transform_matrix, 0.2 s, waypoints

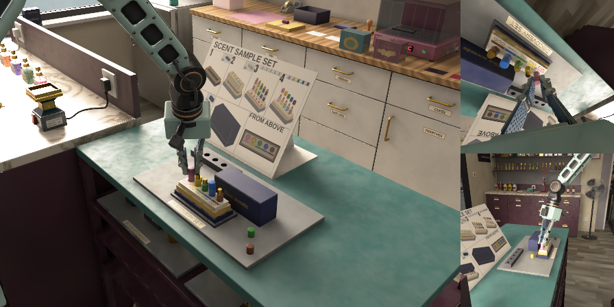R 552 92 98, 18 27 -95, -83 55 0, 15. Camera 90 -673 645, 52 69 -50, 80 -60 1
matrix: -0.522 -0.834 0.177 0.552 -0.790 0.552 0.268 0.092 -0.321 0.000 -0.947 0.098; gripper: 0.015

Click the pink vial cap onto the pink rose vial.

matrix: -0.534 -0.826 0.180 0.552 -0.784 0.564 0.259 0.091 -0.315 -0.003 -0.949 0.098; gripper: 0.028
